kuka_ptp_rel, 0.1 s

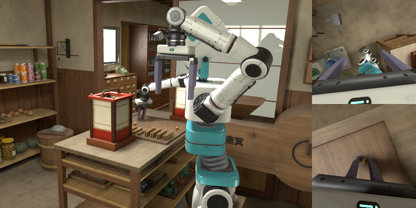R joints 101 69 -121 62 90 -60 45, 508 -656 28, 20 -23 -95, -77 -64 -1, 32. L joints 37 143 -1 104 -33 115 -112, 179 400 431, 0 0 -100, 87 -50 0, 128. Torso joints 396. Base. Camera 111 1350 604, 13 -97 -22, -99 -14 3

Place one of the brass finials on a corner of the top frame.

R: PTP_REL {A1 -0.15, A2 -0.08, A3 0.00, A4 -0.08, A5 0.06, A6 0.12, A7 0.01}
R: GRIP(0.0)
